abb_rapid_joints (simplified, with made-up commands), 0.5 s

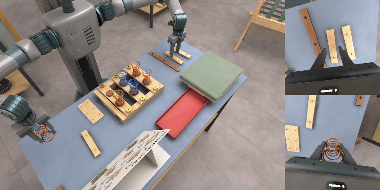R joints 114 73 -102 104 -81 99 31, 522 -500 984, 0 -1 -100, 0 -100 1, 58. L joints 104 68 -102 107 95 -90 -146, 546 439 910, 0 0 -100, 8 100 0, 50. Torso joints 611. Base. Camera 1087 -396 1771, -42 39 -82, 70 71 -2
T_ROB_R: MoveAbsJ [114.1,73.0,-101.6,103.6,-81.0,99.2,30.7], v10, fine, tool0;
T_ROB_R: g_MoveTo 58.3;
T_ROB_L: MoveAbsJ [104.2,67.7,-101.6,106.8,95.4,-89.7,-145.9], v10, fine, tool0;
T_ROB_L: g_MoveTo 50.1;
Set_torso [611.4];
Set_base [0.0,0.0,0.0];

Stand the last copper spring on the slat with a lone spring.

T_ROB_R: MoveAbsJ [115.5,59.0,-99.6,115.8,-73.0,95.5,56.6], v300, fine, tool0;
T_ROB_R: g_MoveTo 47.4;
T_ROB_L: MoveAbsJ [104.3,67.7,-101.6,106.8,95.4,-89.7,-145.9], v10, fine, tool0;
